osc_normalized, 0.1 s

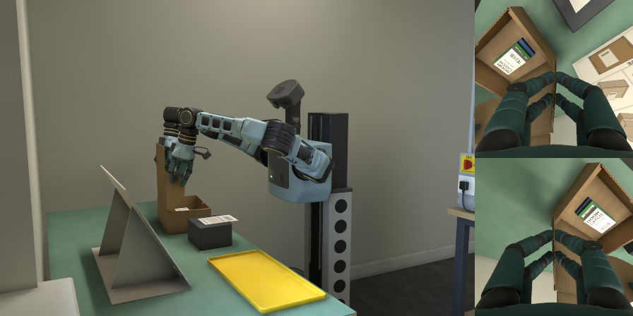R 547 -133 191, 22 13 -97, -56 83 -1, 0, tips 19 -6 130, 19 6 130, -19 6 131, -19 -6 131. L 547 134 192, 21 -13 -97, 56 83 1, 0, tips 19 7 130, 19 -5 131, -19 -6 130, -19 6 130. Base. Camera 815 1548 456, -32 -94 -13, -95 32 -1

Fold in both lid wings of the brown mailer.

[-0.020, 0.029, -0.008, -0.003, -0.040, -0.155, 1.00, 0.000, 0.000, 0.000, 0.000, 0.000, 0.000, 0.000, 0.000, 0.000, 0.000, 0.000, 0.000, -0.026, -0.024, -0.007, -0.017, -0.032, 0.154, 1.00, 0.000, 0.000, 0.000, 0.000, 0.000, 0.000, 0.000, 0.000, 0.000, 0.000, 0.000, 0.000, 0.000, 0.000, 0.000]
